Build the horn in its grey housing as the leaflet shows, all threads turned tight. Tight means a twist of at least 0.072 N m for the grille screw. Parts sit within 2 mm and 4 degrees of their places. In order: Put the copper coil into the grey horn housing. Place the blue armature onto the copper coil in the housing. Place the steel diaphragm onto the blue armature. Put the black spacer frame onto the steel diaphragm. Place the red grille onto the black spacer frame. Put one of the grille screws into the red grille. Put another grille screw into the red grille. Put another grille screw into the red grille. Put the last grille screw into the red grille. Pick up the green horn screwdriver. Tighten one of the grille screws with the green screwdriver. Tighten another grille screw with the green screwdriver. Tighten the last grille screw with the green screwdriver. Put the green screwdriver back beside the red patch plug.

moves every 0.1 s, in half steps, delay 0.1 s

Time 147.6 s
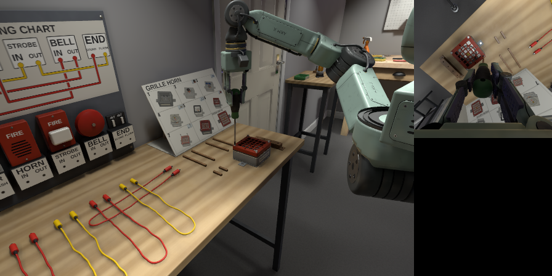C526 R523553436499600499402499482031e605531424

R501506497501596497500
R501506497501622497500e516448470
R499506498501622497500
R497506499500626496500e504464479
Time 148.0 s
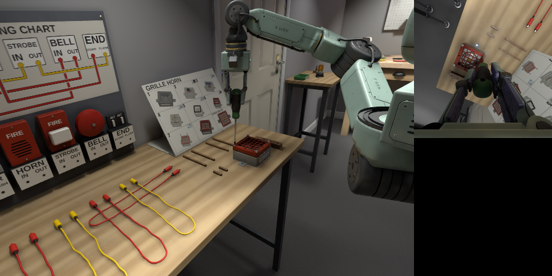C526 R523553436499600500410499543031e607522419

R497506499500624496500e499484492
R497506499499624498500e497496499
R497506499499622498500e497500499
R496506501499624498500e496498500
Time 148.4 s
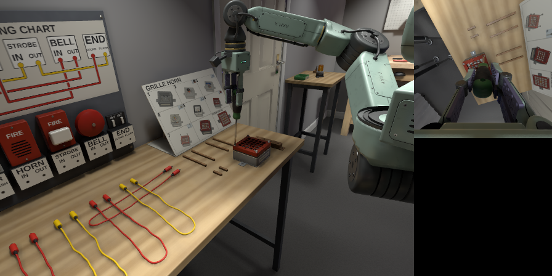C526 R523553435499600500473500596031e607520418

R496506501499626498500e494500502
R496506501499626498500e496506506
R496506501501622497500e497498499
R497506503499626498500e498500501
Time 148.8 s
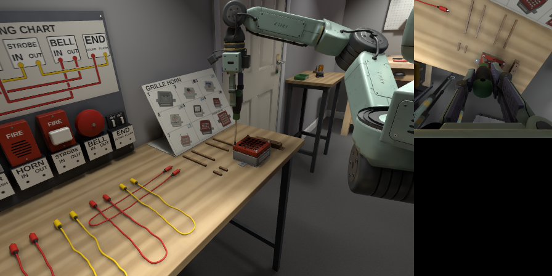C526 R522553436500600500555500584031e606520419

R498506505500626500500e499504503
R500506504500622500500e500500500
R500506504499620498500e498502501
R499506503501594497500e500502500
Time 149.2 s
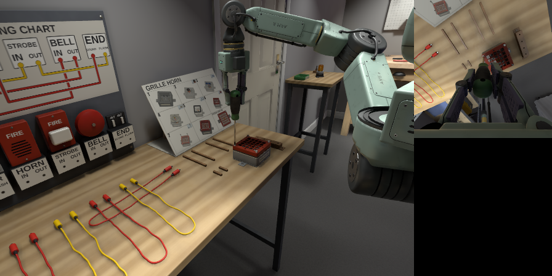C526 R522553436500600500599500513031e606520419

R500500500500488500500e500498500
R500500500500456500500
hold
hold
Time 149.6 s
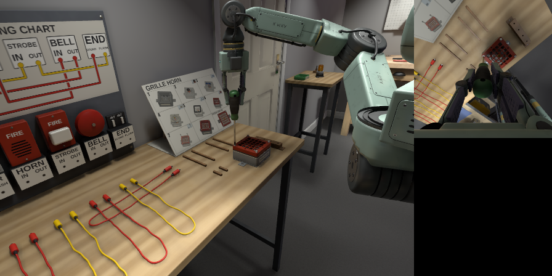C526 R522553436500600499600500509031e606520419

hold
R500496500500508500500
R502490499500510500500
R506484500500484500500
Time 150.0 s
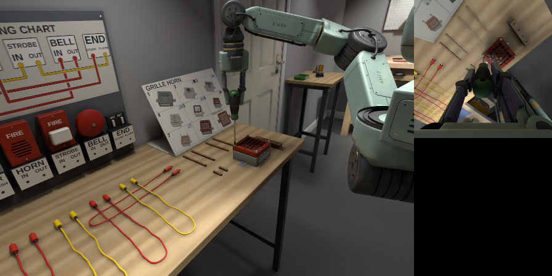C526 R522552436500600500600500505031e606519418

R511482500500448500500
R523486499500414500500
R534490499500394500500
R545494499500384500500e531532507
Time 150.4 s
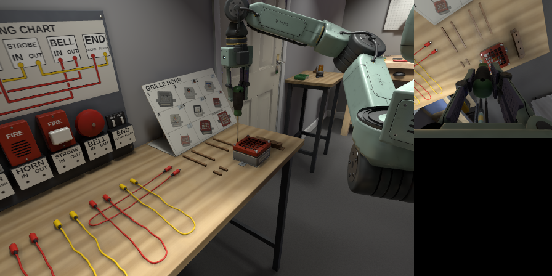C526 R526549436500600500583500555031e608524421

R546498501500384500500e535518497
R548500500500382500500e542506487
R548500500500382500500e543500483
R548500500500382500500e542498481
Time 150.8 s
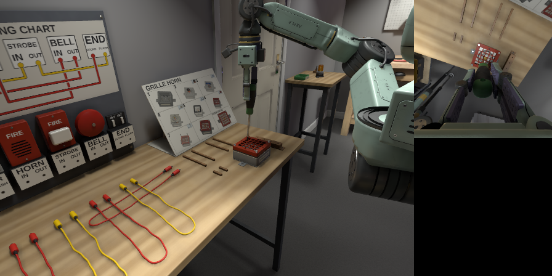C526 R536549436500600500516500599031e616527419

R548500502500380500500e541498479
R548500502500378500500e541498479
R549500504500380500500e538506483
R547500505500382500500e536506483
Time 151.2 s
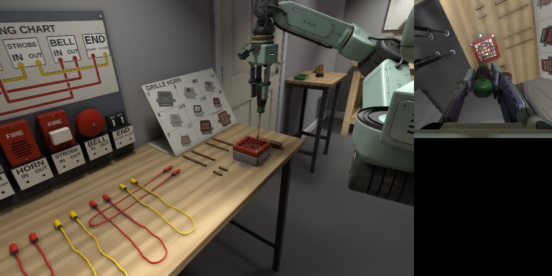C526 R547549437499600500428500570031e625527415

R545500506501386497500e534498478
R538502502501406497500e532494477
R526506500500432500500e524492480
R513504501500464500500e514492486
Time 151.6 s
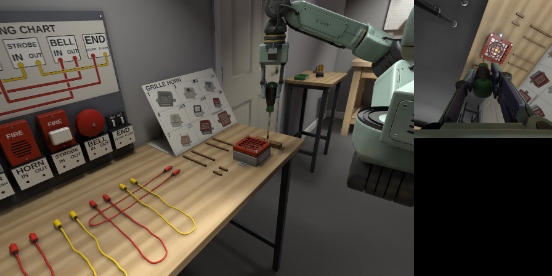C526 R554550437500600500402500521031e631527411

hold
hold
R500500500500500500500
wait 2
R499504503
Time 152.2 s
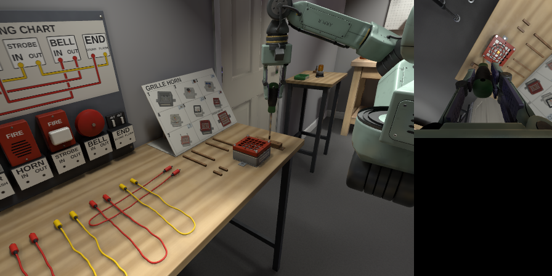C526 R554550437500600500401500515031e632526410

R499510503
R499514503
R500512500500508500500
R499508498500548500500
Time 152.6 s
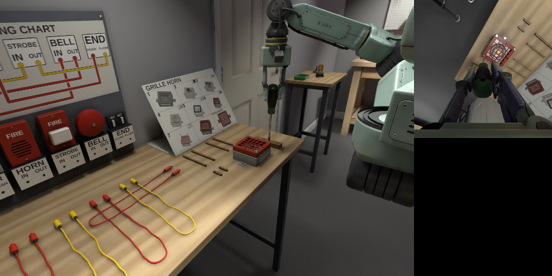C526 R554552438500600500401500515031e632527410

R497506499500594500500e503482486
R496506500498622501500e501490493
R496506500498628501500e498500501
R496506500500626500500e500506504
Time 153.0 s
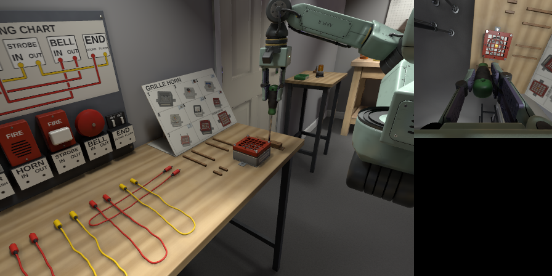C526 R554552438500600500430500572031e632524408

R496506500500628500500e499504503
R496506501500628500500e500506504
R497506503501626502500e501504502
R497506503501626502500e501504502
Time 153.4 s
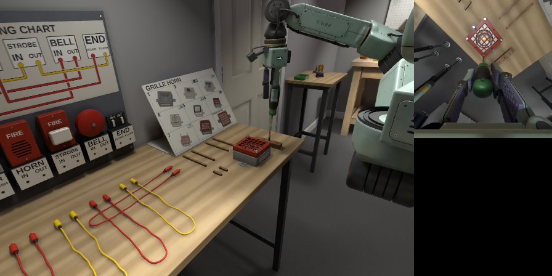C526 R553552438501600500511500599031e632524409

R497506503501628502500e502500499
R498506505500626500500e500500500
R500504504500628500500e502500499
R500504504502626499500e502502499
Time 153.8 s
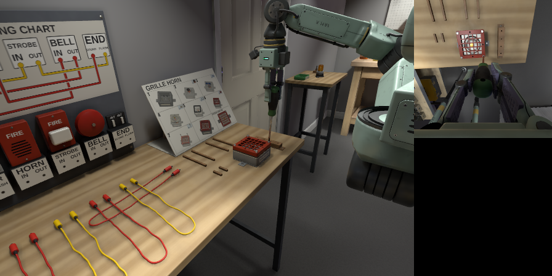C526 R553552438500600499585500553031e631524409

R501504504502626499500e502502499
R501504504502628499500e502502499
R501504504502628499500e503504501
R501504504502626499500e504502499
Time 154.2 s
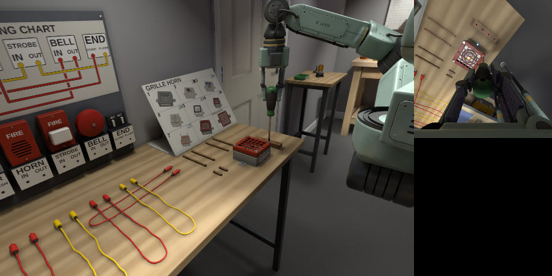C526 R553552439500600500595500468031e632524409

R503502503500620500500e503504501
R503498503500580500500e503504501
R501494502502526499500
R498494501502458499500e496506506
